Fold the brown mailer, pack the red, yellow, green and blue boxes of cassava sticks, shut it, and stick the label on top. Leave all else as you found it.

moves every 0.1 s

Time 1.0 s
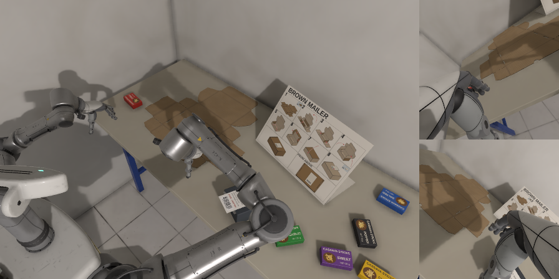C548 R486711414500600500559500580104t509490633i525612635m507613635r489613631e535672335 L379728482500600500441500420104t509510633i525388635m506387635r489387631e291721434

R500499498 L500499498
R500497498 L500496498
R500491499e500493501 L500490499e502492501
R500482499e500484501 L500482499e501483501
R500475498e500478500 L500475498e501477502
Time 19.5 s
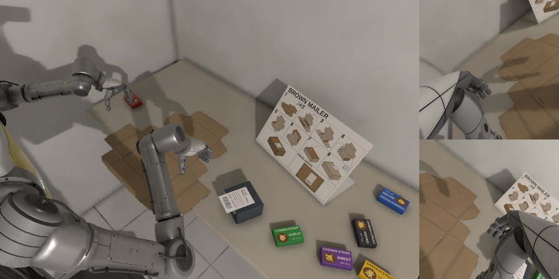C548 R481714416492599493570511570084t510501634i525601635m506601635r489602631e471701322 L396714500493599493430490430084t511499634i525399635m507399635r489398631e296679469

hold
R486506496 L511507491500502499500
R472515493501499499500 L523517483501505499500
R463520491505498496500 L533524476501507499500
R462521489511496492500 L537526474501508498500
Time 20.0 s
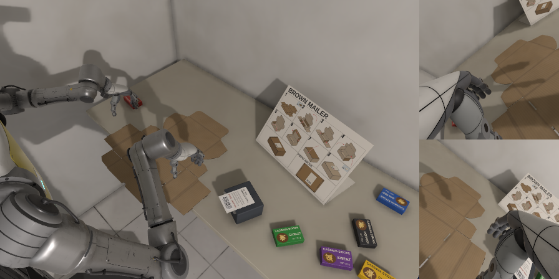C548 R471719414495600496570507571084t510501634i525601635m506601635r489602631e465706319 L404720495493600494425491434084t511499634i525399635m507399636r489398631e303684468

R460522488514495490500 L539527472502508497500
R459523488515495489500e473516459 L539528471502509498500
R458523489515494489500 L540529471502509498500
R459524489515494489500 L540530472501509497500
R460524489515494489500 L540530472501509497500
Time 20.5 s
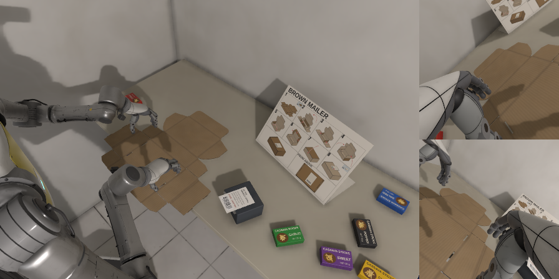C548 R451730410514597521561475575084t510501634i525601635m506601635r489602631e450714299 L425736481495600497416494446084t511499634i525399635m507399636r489398631e319696462

R459525488515494489500e470506462 L539529472501509497500
R459525488515494489500e473503466 L537530473502508497500
R460526490515494489500e476502472 L534531476502508497500
R463530495516494489500e481501482 L523531483501507498500
R467535502515494490500e489502496 L512529491500506498500
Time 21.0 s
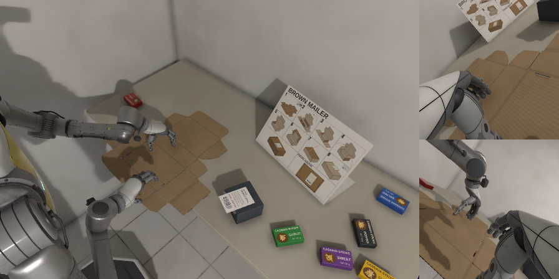C548 R432743407530583547545444569084t510501634i525601635m506601635r489602631e436716283 L443752469498600500409498459084t511499634i525399635m507399636r489398631e333704455

R473540511511494493500 L504524497500504498500
R482541519506496496500 L500518500501502499500
R499532527503498498500 L497512500500501500500
R513519528 Lm500497501
R511499516 L497512500
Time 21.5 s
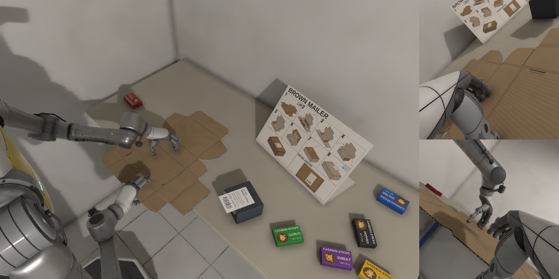C548 R426759417534574558536432564084t510501634i525601635m506601635r489602631e434719295 L445757468500600500407501463083t510499634i525399635m506401634r489398631e334705454

R501481501
R496471495e500499490 Lm501495502
R499468499 Lm501494502
R505469507496500502500t500503500 Li499500500
R511472512492500504500 Lm501494502
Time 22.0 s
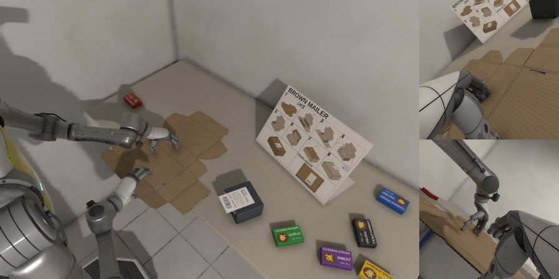C548 R427747418533576557538435566088t510497633i525601635m506601635r489602631e434719293 L445757468500600500407500463083t510499634i525399635m506401635r489398631e334705454

R515475517491500505500t501506501e503502516 Lt500499500m501493502
R518479520491500505500t501507501e510501523
R520485522490500505500e513499528 Lm502492501
R521491524490500505500t501508501e515497531 Li501500500
R522496525490500505500t501509501e517496532 Lm502492501
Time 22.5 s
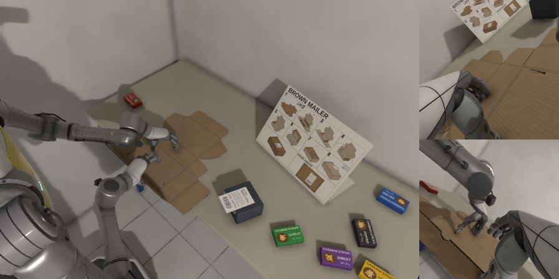C548 R435739427524587543543451576088t510497633i525601635m506601635r489602631e438719304 L445757468501600501407501463083t511499634i524399635m506401635r489398631e334705454

R523501525491500505500t501510501e517495532 Lm502491501
R523506524493500504500t502511501e515494527
R522510522495501502500e513494523 Lm501491502
R519514519t502511501 Lm501490502
R516517515
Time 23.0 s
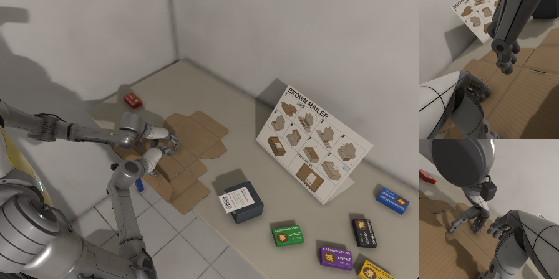C548 R446742438519593532546462581085t510500633i525601635m506601635r489602631e445716317 L445757468501600501407501463083t511499634i525399635m506401635r489398631e333705454

R513517511500500500500t501509501 Lm501489502
R510517508t502511501 Lt500500501
R509517506
hold
R507513503t502513502 Lt499503500m501491500
